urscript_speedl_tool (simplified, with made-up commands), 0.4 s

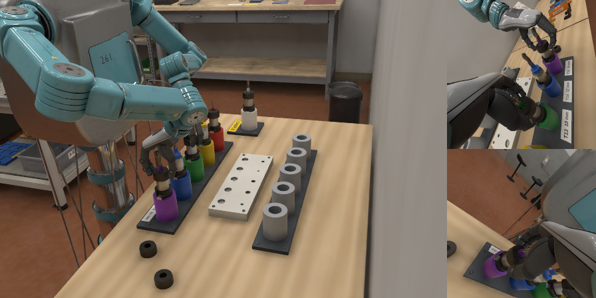R -197 551 925, 1 100 2, -88 0 48, 48, tips 15 15 124, 24 78 125, 6 78 125. L -133 551 1113, -1 100 0, -48 0 88, 48, tips 15 -15 125, 24 -78 125, 6 -78 125. Base. Camera 702, -3 47 88, 100 6 0

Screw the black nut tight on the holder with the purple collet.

right: speedl(in_tool([0.000, -0.002, 0.000, 0.00, 0.01, -1.89]), a=5)
right: rq_move(150)
right: set_thumb([0.002, 0.018, 0.000])
right: set_index([-0.003, -0.013, 0.000])
right: set_middle([0.001, -0.017, 0.000])
left: speedl(in_tool([-0.001, 0.001, 0.000, 0.00, 0.00, -1.89]), a=5)
left: rq_move(146)
left: set_thumb([0.000, -0.016, 0.000])
left: set_index([0.000, 0.011, 0.000])
left: set_middle([0.000, 0.013, 0.000])
set_base([0.000, 0.000, 0.000])
